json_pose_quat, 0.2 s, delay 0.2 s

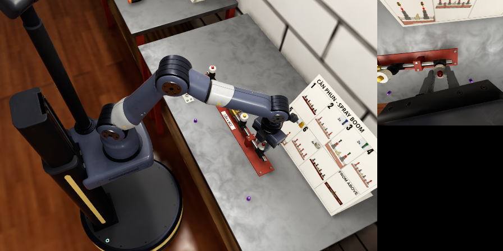R 536 -281 118, 0 0 -100, 21 -98 0, 29. Base. Camera 57 -695 1130, 22 50 -84, 92 -40 0
{"arm": {"position": [0.536, -0.281, 0.118], "rotation": [0.001, 0.994, 0.105, -0.002], "gripper": 0.029}, "base": [0.000, 0.000, 0.000]}

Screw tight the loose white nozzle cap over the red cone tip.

{"arm": {"rotation": [0.001, 0.995, 0.097, -0.002], "gripper": 0.046}}
